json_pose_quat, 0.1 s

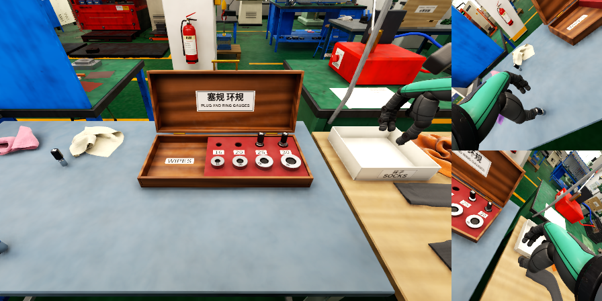R 491 -355 205, 0 0 -100, 100 -5 0, 32, tips 15 23 124, 24 70 125, 6 70 125, -10 40 66, -21 40 59. L 346 467 133, 1 0 -100, -100 1 -1, 46, tips 15 -17 125, 23 -77 125, 6 -77 125, -10 -40 66, -22 -39 60. Base. Head 0 33. Camera 150 0 450, 75 0 -66, 0 -100 0
{"right": {"position": [0.491, -0.355, 0.205], "rotation": [0.001, -0.723, -0.690, -0.002], "gripper": 0.032, "thumb": [0.015, 0.023, 0.124], "index": [0.024, 0.070, 0.125], "middle": [0.006, 0.070, 0.125], "ring": [-0.010, 0.040, 0.066], "little": [-0.021, 0.040, 0.059]}, "left": {"position": [0.346, 0.467, 0.133], "rotation": [0.003, -0.702, 0.712, -0.002], "gripper": 0.046, "thumb": [0.015, -0.017, 0.125], "index": [0.023, -0.077, 0.125], "middle": [0.006, -0.077, 0.125], "ring": [-0.010, -0.040, 0.066], "little": [-0.022, -0.039, 0.060]}, "base": [0.000, 0.000, 0.000], "head": [0.001, 0.576]}

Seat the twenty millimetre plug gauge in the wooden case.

{"right": {"gripper": 0.031}, "left": {"position": [0.339, 0.486, 0.123], "rotation": [0.003, -0.703, 0.711, -0.001], "thumb": [0.015, -0.017, 0.124], "index": [0.024, -0.077, 0.126], "little": [-0.021, -0.039, 0.060]}, "head": [0.002, 0.576]}
